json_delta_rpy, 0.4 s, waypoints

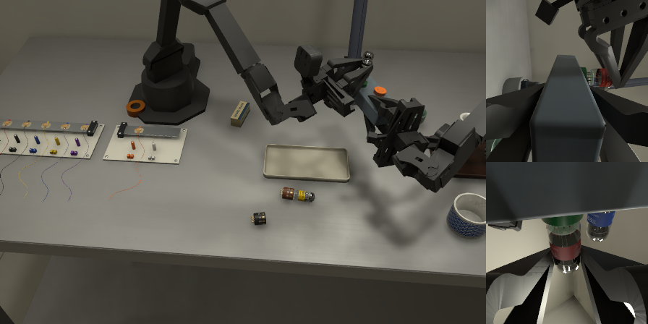R 214 -12 236, -51 82 26, -85 -53 1, 21. L 263 8 175, -91 -42 2, -5 15 99, 31. Camera 1031 -169 786, -69 -8 -72, -9 100 -2

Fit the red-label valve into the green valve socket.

{"right": {"position": {"x": -5.5, "y": 0.2, "z": -10.8}, "rotation": {"roll": 1.2, "pitch": -3.1, "yaw": -0.6}, "grip": 0.25}, "left": {"position": {"x": -1.1, "y": 2.1, "z": -1.6}, "rotation": {"roll": 0.5, "pitch": -0.3, "yaw": -0.7}, "grip": 0.42}}
